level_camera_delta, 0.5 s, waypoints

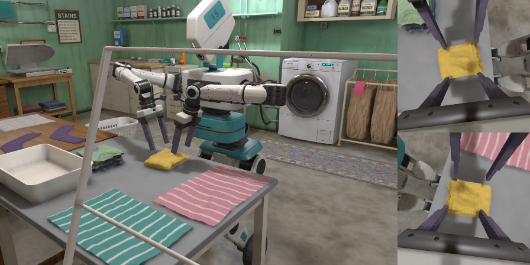R -181 478 1358, 25 95 -16, -50 -1 -87, 95. L -81 469 1288, -25 95 16, 54 0 84, 88. Base. Camera 553, 0 30 95, 100 1 0

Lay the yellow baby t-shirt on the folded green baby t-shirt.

R534491511503505514488 L550468441493499489482 B500500500
